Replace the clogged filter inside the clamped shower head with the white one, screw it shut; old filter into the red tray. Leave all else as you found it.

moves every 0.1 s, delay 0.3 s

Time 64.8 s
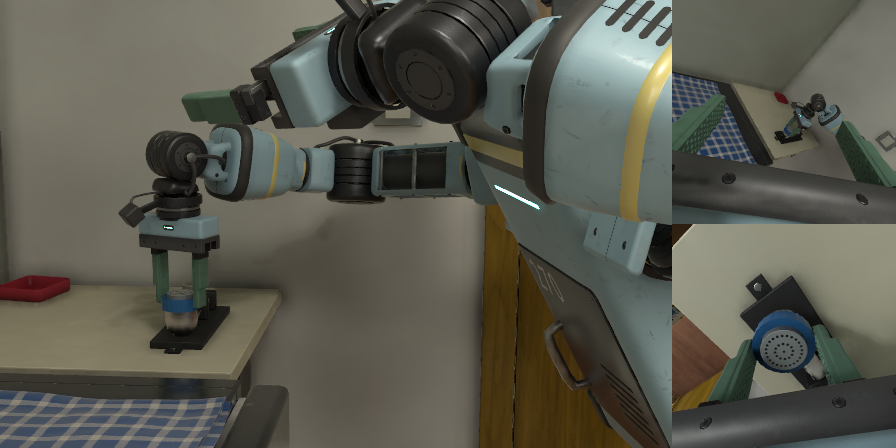C509 R443584580500600499406500535056e507542620 L484502435434507575566458562110e584521356

R500497500500445499500
R500496500501445499500
R500496500501445499500
R500496500501444499500
R500495500501446499500
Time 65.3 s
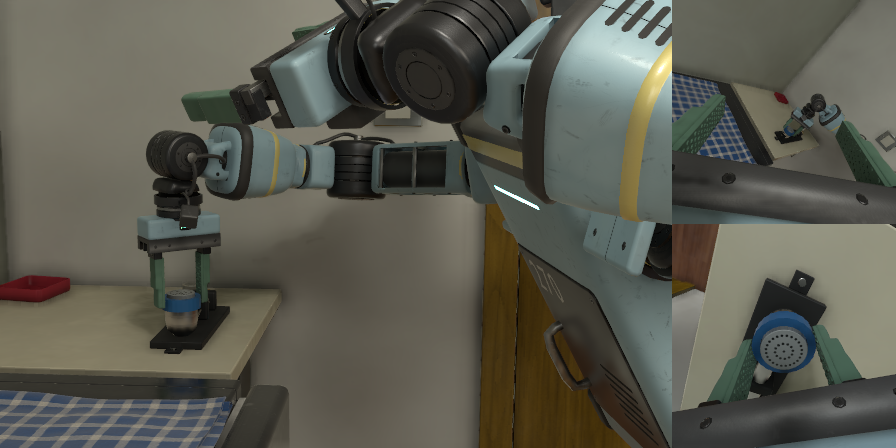C509 R443584580500600499423499437056e507541621 L484502435434507575566458562110e584521356

R500495500501452499500
R500495500501462499500
R500495500501479500500
R500495500501493500500
hold
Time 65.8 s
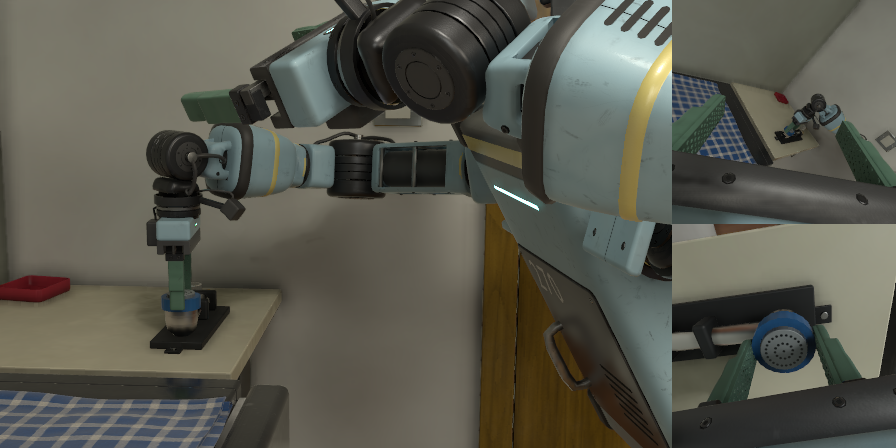C509 R443584580500600499511499401056e508540621 L484502435434507575566458562110e584521356

R500495500501500500500
R500495500501500500510
R500497500501502500508
R501500500501507500500
R501506500501518499500
